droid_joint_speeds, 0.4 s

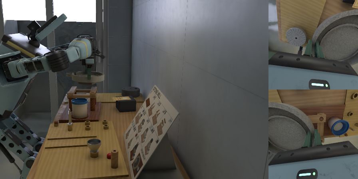R joints 135 37 -84 102 -75 102 -120, 489 -166 1022, -2 -1 -100, 12 -99 0, 9. L joints 135 18 -83 98 104 -99 87, 464 31 1021, 2 0 -100, 8 -100 0, 11. Torso joints 357. Base. Camera 572 -1799 1358, 12 96 -24, 99 -12 3

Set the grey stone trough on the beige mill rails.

[-0.04, 0.22, 0.04, -0.01, -0.05, 0.09, -0.87, 1.00, 0.09, -0.31, -0.02, 0.09, 0.11, 0.12, 1.05, 1.00, -0.001, 0.000, 0.000, 0.000]
